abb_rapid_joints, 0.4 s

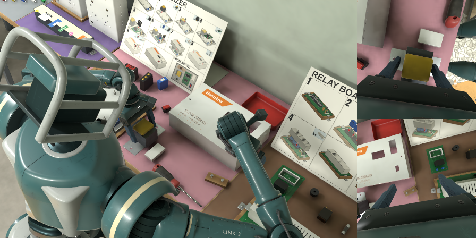R joints 65 55 -55 127 -116 99 60, 446 -219 173, 42 0 -91, 1 -100 0, 110. L joints 45 49 -57 121 -106 83 -29, 371 132 38, 0 -34 -94, -100 0 0, 80. Torso joints 317. Base. Camera -254 -601 1214, 48 44 -76, 67 -74 0
T_ROB_R: MoveAbsJ [65.2,54.6,-55.0,126.5,-116.2,98.6,60.5], vmax, fine, tool0;
T_ROB_R: g_MoveTo 110.0;
T_ROB_L: MoveAbsJ [44.6,49.2,-56.6,120.9,-106.4,83.0,-29.0], vmax, fine, tool0;
T_ROB_L: g_MoveTo 80.0;
Set_torso [316.9];
Set_base [0.0,0.0,0.0];

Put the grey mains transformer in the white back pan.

T_ROB_L: MoveAbsJ [44.9,48.9,-56.7,120.6,-106.3,83.6,-28.8], vmax, fine, tool0;
T_ROB_L: g_MoveTo 28.6;
